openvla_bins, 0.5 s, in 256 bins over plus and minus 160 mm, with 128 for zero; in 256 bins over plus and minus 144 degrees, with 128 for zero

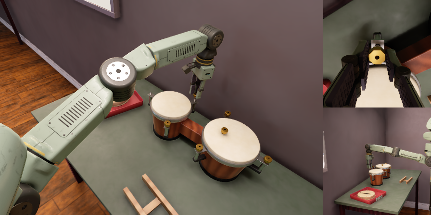R 152 -65 826, -6 73 68, 32 66 -68, 24. Base. Camera 697, 7 -73 -68

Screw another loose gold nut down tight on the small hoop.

128 132 132 128 128 128 38 128 128 128
